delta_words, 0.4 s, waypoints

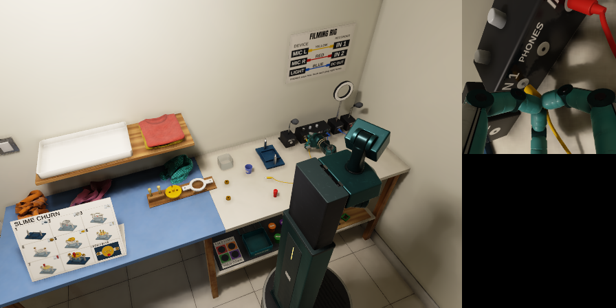R 466 1358 1575, -27 66 70, 23 75 -62, 2, tips 0 -5 134, 10 6 138, -9 5 138. Base. Camera 2196, -2 68 74, 100 2 0

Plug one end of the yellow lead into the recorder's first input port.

R left 3 up 4 away 7 tipnear 1 close 2t500504497i488493491m513492491
